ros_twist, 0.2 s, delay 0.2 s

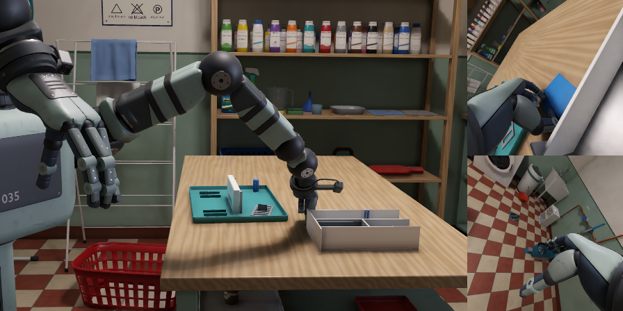R 510 -223 282, 0 0 -100, 100 0 0, 81, tips 13 -10 103, 18 89 104, 3 90 105, -11 90 102. L 392 617 -2, 1 1 -100, 34 -94 -1, 12, tips 14 -22 91, 15 -56 91, 5 -37 55, -8 -34 51. Base. Camera 936 -590 419, -53 83 -19, 84 54 1

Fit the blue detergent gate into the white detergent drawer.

right_twist: {linear: {x: 0.000, y: 0.000, z: 0.000}, angular: {x: 0.00, y: 0.00, z: 0.00}}
right_gripper: {position: 0.081}
right_thumb: {thumb_x: 0.000, thumb_y: 0.000, thumb_z: 0.000}
right_index: {index_x: 0.000, index_y: 0.000, index_z: 0.000}
right_middle: {middle_x: 0.000, middle_y: 0.000, middle_z: 0.000}
right_ring: {ring_x: 0.000, ring_y: 0.000, ring_z: 0.000}
left_twist: {linear: {x: -0.002, y: -0.003, z: 0.065}, angular: {x: 0.00, y: 0.00, z: 0.00}}
left_gripper: {position: 0.000}
left_thumb: {thumb_x: 0.000, thumb_y: 0.000, thumb_z: 0.000}
left_index: {index_x: 0.000, index_y: 0.000, index_z: 0.000}
left_middle: {middle_x: 0.000, middle_y: -0.005, middle_z: -0.004}
left_ring: {ring_x: 0.000, ring_y: -0.005, ring_z: -0.004}
cmd_vel: {linear: {x: 0.000, y: 0.000}, angular: {z: 0.00}}
